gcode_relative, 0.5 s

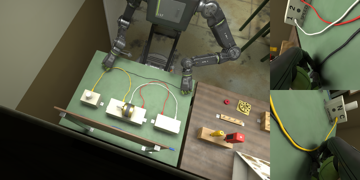R 410 -329 0, 0 -47 -88, 100 0 0, 1, tips 18 34 106, 19 57 108, 6 44 73, -10 40 65, -21 39 59. L 406 287 0, 0 46 -89, -100 1 1, 2, tips 18 -34 106, 18 -57 108, 7 -44 73, -10 -40 65, -21 -39 59. Base. Camera 925 46 1057, -36 -10 -93, -32 95 2

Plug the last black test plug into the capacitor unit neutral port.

T1 G91 G1 X0.0 Y0.0 Z0.0 A0.0 B0.0 C0.0 S0.0
T1 M100 (thumb) -0.5 2.0 -0.6
T1 M100 (index) 0.4 -2.6 -1.4
T1 M100 (middle) 0.1 0.1 -3.9
T1 M100 (ring) 0.1 -0.1 -3.8
T1 M100 (little) 0.5 -0.4 -3.6
T2 G91 G1 X0.6 Y0.4 Z-0.9 A0.0 B0.0 C0.0 S0.0
T2 M100 (thumb) -0.4 1.5 1.0
T2 M100 (index) -0.6 -0.9 1.2
T2 M100 (middle) 0.0 -0.1 -3.9
T2 M100 (ring) 0.1 0.1 -4.4
T2 M100 (little) -0.4 0.4 -3.1
